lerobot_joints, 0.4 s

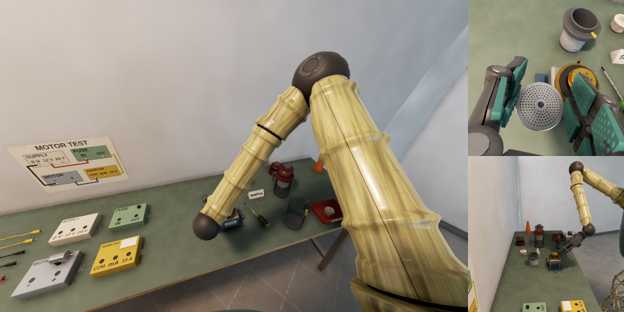R joints 123 3 45 134 47 70 144, 587 60 1027, 72 0 -69, 0 -100 -1, 51. Torso joints 752. Base. Camera 138 -5 1620, 83 -5 -55, -6 -100 0
{"j1.pos": 123.3, "j2.pos": 3.2, "j3.pos": 45.5, "j4.pos": 133.6, "j5.pos": 46.7, "j6.pos": 69.6, "j7.pos": 144.4, "grip.pos": 46, "t1.pos": 751.8, "forward.pos": 0.0, "left.pos": 0.0, "turn_left.pos": 0.0}

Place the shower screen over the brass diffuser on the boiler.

{"j1.pos": 122.4, "j2.pos": 8.3, "j3.pos": 40.8, "j4.pos": 129.1, "j5.pos": 47.8, "j6.pos": 68.2, "j7.pos": 143.4, "grip.pos": 37, "t1.pos": 751.4, "forward.pos": -0.1, "left.pos": 0.0, "turn_left.pos": 0.0}
